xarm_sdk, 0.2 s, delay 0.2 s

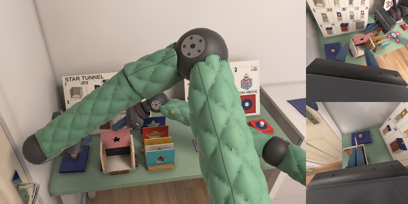R 846 412 995, 8 82 -56, 99 -10 0, 1. L 747 536 1068, 67 -48 -56, -58 -81 0, 48. Base. Camera 68 445 1719, 77 -19 -61, -24 -97 0
right.set_servo_cartesian([846.3, 412.0, 995.5, -179.7, -55.8, 83.8])
right.set_gripper_position(10)
left.set_servo_cartesian([747.0, 535.5, 1068.3, 179.9, -56.0, -35.4])
left.set_gripper_position(372)
base.move(0.0, 0.0, 0.0)

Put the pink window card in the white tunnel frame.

right.set_servo_cartesian([846.5, 410.7, 940.8, -179.5, -56.5, 83.8])
right.set_gripper_position(3)
left.set_servo_cartesian([747.0, 536.1, 1068.0, 179.8, -56.0, -35.3])
base.move(-0.2, -0.1, 0.0)
